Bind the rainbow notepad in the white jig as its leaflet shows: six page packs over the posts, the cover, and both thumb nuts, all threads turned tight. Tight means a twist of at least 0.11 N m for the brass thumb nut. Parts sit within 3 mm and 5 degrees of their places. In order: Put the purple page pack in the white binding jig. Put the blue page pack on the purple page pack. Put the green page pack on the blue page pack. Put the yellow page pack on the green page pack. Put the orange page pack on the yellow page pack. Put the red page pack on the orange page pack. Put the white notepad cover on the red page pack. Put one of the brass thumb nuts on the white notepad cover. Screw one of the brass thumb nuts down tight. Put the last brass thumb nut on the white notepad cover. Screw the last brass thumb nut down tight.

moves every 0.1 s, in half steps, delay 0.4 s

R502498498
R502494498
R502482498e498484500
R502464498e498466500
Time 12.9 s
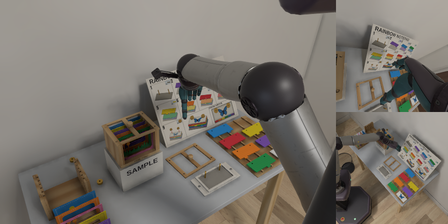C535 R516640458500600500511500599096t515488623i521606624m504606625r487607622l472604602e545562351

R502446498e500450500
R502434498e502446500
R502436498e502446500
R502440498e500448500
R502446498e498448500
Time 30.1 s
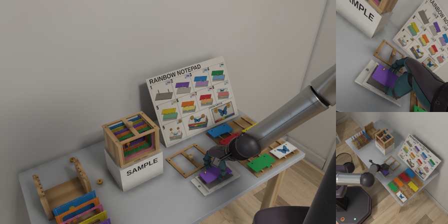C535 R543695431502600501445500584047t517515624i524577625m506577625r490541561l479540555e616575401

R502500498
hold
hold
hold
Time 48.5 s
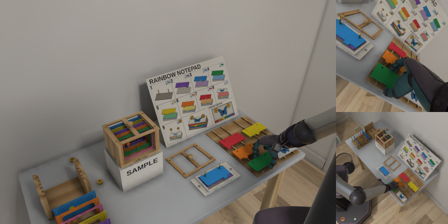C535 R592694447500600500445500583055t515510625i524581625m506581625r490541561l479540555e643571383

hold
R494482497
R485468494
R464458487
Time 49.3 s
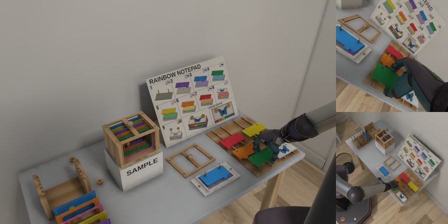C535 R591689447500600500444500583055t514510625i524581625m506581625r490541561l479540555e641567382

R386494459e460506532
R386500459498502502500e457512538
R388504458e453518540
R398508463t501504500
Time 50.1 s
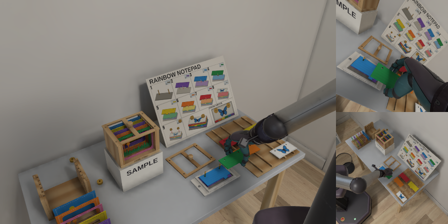C535 R557682435498600499445500584055t514510625i524581625m506581625r490541561l479540555e625563391

R487520494
R496512497
hold
hold
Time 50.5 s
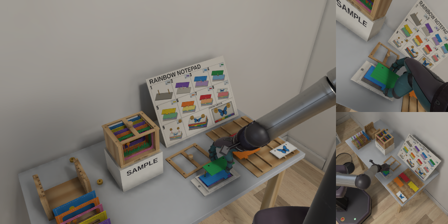C535 R546686432498600499446500584055t515510625i524581625m506581625r490541561l479540555e621569396

hold
R502504498
R502508498500502498500
R502510498
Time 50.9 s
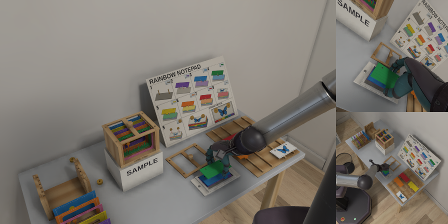C535 R544688431498600499446500584055t515510625i524581625m506581625r490541561l479540555e621571397

R502508498
hold
R501504496
R503502496
R506502497
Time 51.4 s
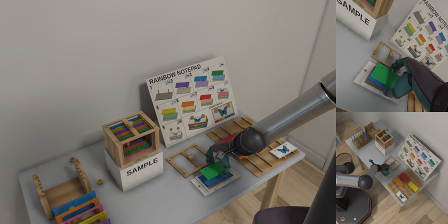C535 R545690431498600499447500585055t515510625i524581625m506581625r490541561l479540555e620572398

R504502501
R501502504
R496502503e501510504
R494500499
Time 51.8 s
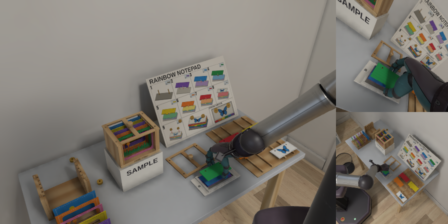C535 R545691431499600499447500585055t515510625i524581625m506581625r490541561l479540555e621573398

R497500496
R501500496
hold
hold
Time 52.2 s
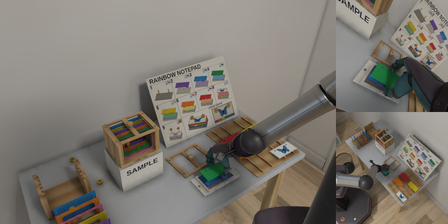C535 R545691431499600499447500585055t515510625i524581625m506581625r490541561l479540555e621574399

hold
R501500496
hold
R502502500
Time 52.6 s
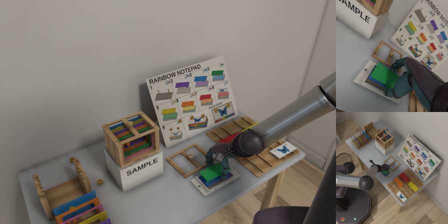C535 R545692431499600499447500585055t515510625i524581625m506581625r490541561l479540555e621575399

R503502504
R500502500
R499502494
R499502494
R502502500
R502504502
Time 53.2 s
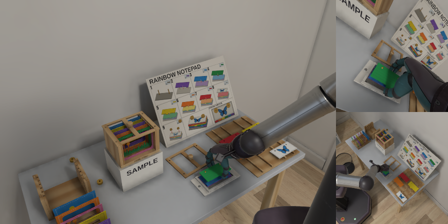C535 R545692431499600499447500585055t515510625i524581626m506581625r490541561l479540555e621575399

R502506500
R499510496
R499514496
R502514498
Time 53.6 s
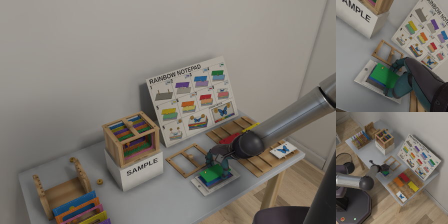C535 R545693431498600499447500585055t515510625i524581626m506581625r490541561l479540555e621576399

R502512500
hold
R502502498
R502500498
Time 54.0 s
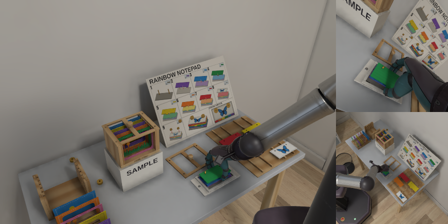C535 R544695431499600499447500585055t515510625i524581625m506581625r490541561l479540555e622578400

hold
hold
Rt500502500i500499500m500499500
Rt501500500i500499500m500499500
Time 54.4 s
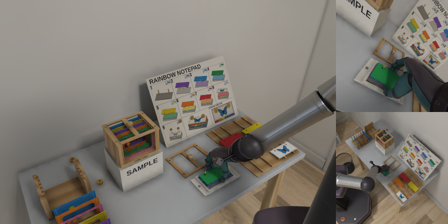C535 R545696431499600499447500585055t515510625i524581626m506581625r490541561l479540555e622579400

Rt500498500i500502500m500502500
Rt500496500i500505500m500505500
Rt500495500i500505500m500505500
Rt500498500i500505500m500505500r500500502l500500501
Rt500499500l500500502
Rr500500502
R500490498r500500502l500500502
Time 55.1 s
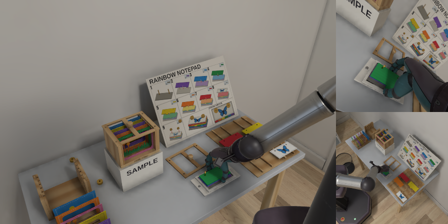C535 R545696431499600499447500585059t515508625i524583626m506583625r490541561l479540555e622580400

R500472498r500500502
R504450501r500500502l500500502
R511430511r500500502e494426471
R528430533500498500500e495422464
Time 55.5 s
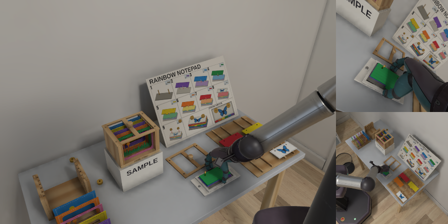C535 R545696431499600499447500585067t515506625i524588626m506588625r490541563l478540557e622579400

R550444562l501499501e493432465
R568466588502498500500e488448473
R580482600502498500500e482464484
R582490604e473478497
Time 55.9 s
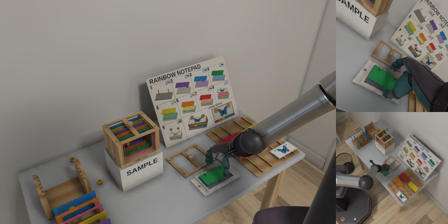C535 R545690432499600499447500585067t515506625i524588626m506588625r490541565l478540559e621572398

R584494604500498500500
R584496604500498500500
R584498604502496498500
R582498604
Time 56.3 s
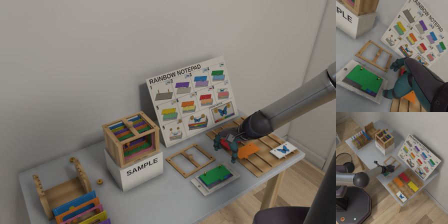C535 R555682445499600499446500584067t515506625i524588626m506588625r490540566l479539560e619562393

R582498604e465532529
R582500604502498500500e470544532
R582502604502498500500e478558535
R577506597
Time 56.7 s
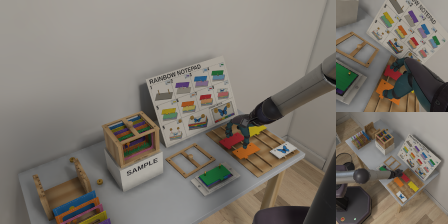C535 R571682466499600499444500583067t515506625i524588626m506588625r490540566l479539560e612562395

R570512586502498500500
R557518569
R543526551
R528528533500500498500
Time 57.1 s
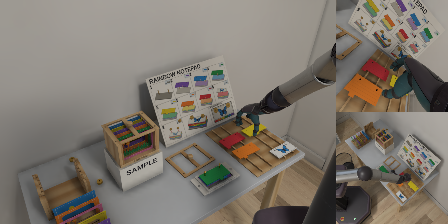C535 R585682484499600500443500582067t515506625i524588626m506588625r490540566l479539560e607570401

R514526516
R507518507
R502510502502500500500
hold
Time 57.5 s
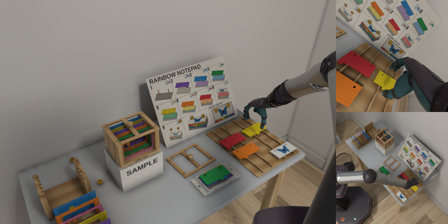C535 R594685495499600500442500582067t515506625i524588626m506588625r490540566l479539560e608580405

hold
hold
R502510498
R502520498
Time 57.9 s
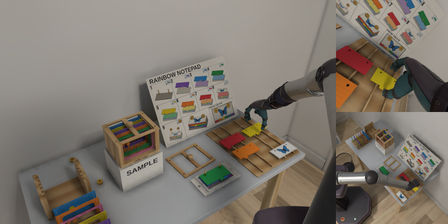C535 R596689498500600500442500582067t515506625i524588626m506588625r490540566l479539560e608585406

R502530498
R502532498
R502530498
R502524498
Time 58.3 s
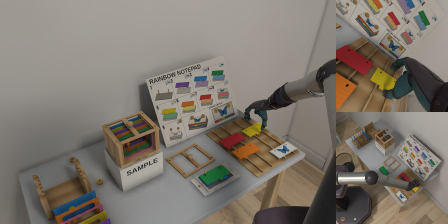C535 R596690498500600500442500582067t515506625i524588626m506588625r490540566l479539560e608585406

R502520498
R500512498
hold
R500502498
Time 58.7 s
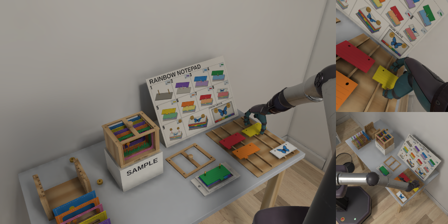C535 R596696498500600500442500582067t515506625i524588626m506588625r490540566l479539560e609590407

hold
hold
R502498498
hold
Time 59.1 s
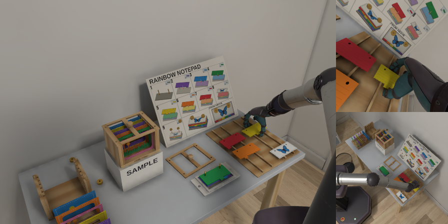C535 R596698498500600500442500582067t515506625i524588626m506588625r490540566l479539560e609592407

Rt500509500i500489500m500488500
hold
Rt500509500i500490500m500493500
Rt500499500i499500500m500500499
Rt500502499i499500499m500499499r500500498l500500498
Rt500503499r500500497
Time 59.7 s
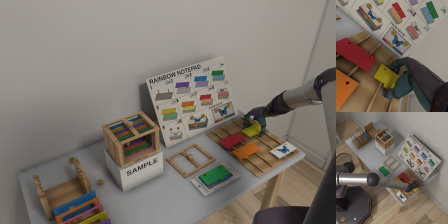C535 R596698498500600500442500582057t515510625i524582626m506582626r490540566l479539560e609592407

R500496498i500499500m500498500l500500497
R500494498t500505500i500497500m500497500r500500497
R500486498l500501498
R502478498r500501498
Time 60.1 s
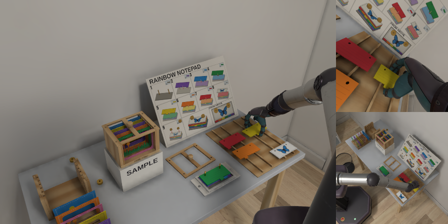C535 R596698498500600500442500582056t515509625i523580626m507580625r490540566l479539559e609592407

R502466498
R502460498
R500462498
hold
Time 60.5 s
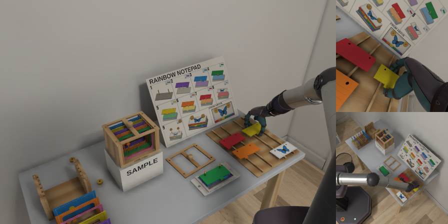C535 R596698498500600500442500582055t515510624i523580625m507580625r490540562l479540556e609592407

hold
hold
hold
R497482492
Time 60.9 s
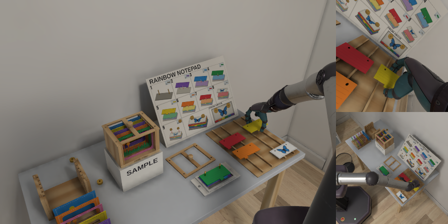C535 R596691498500600500442500582055t515510624i523580625m507580625r490541561l478540555e609586406

R492466485
R477454467
R461456447
R442466425
R432476410500502500500
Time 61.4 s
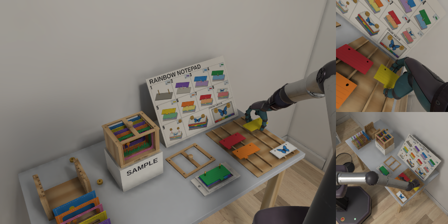C535 R596690497500600500442500582055t515510624i523580625m507580625r490541561l478540555e609586406

R424486401
R422492399500502498500
R420498398
R420498398500502498500
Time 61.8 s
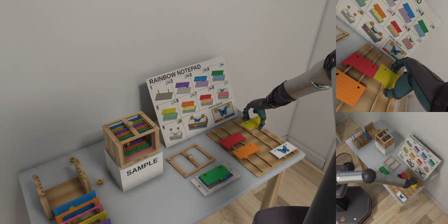C535 R590683490500600501443500582055t515510624i523580625m507580625r490541561l478540555e609574402

R420498396
R422498397
R422500397500502500500e535500489
R422500397
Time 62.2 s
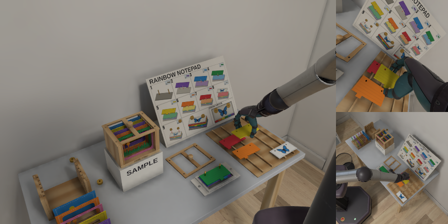C535 R575682471501600501444500583055t515510624i523580625m507580625r490541561l478540555e611562395

R422500397502502498500
R422502399
R429508408
R439514419e496532519
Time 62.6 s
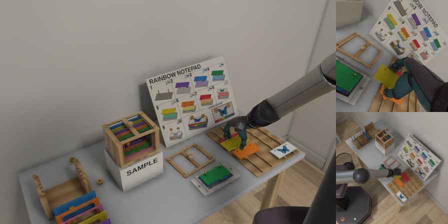C535 R563682456501600501445500583055t515510624i524580625m507580625r490541561l478540555e615560393

R454522440e499538522
R466526456
R480526474
R492522485
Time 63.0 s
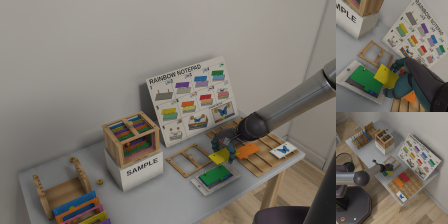C535 R549682439503600502445500584055t515510624i524580625m507580625r490541561l478540555e617562394

R499514492
hold
hold
hold
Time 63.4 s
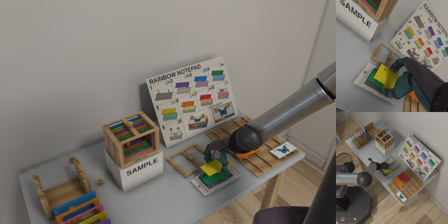C535 R542687430503600502445500584055t515510624i524580625m507580625r490541561l478540555e617570398

R500502500
R500506500
R500510498
R502508498
R501506496
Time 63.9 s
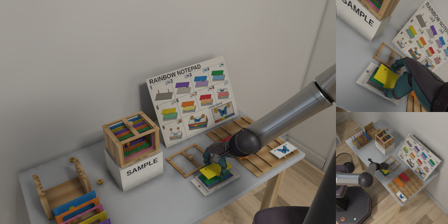C535 R542689430503600502445500584055t515510624i524580625m507580625r490541561l478540555e617571399

R501504496
R503502496
R506502499
R504502501
